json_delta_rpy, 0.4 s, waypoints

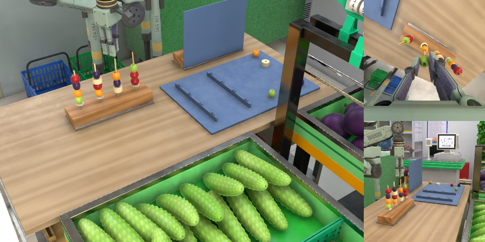R 616 -116 236, 0 0 -100, 72 -69 0, 21. Base. Camera 1928 -240 934, -76 21 -61, 27 96 -1

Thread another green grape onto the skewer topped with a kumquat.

{"arm": {"position": {"x": 4.4, "y": 4.1, "z": -17.7}, "grip": 0.16}, "base": {"forward": -0.1, "left": 0.1, "turn_left": 0.0}}
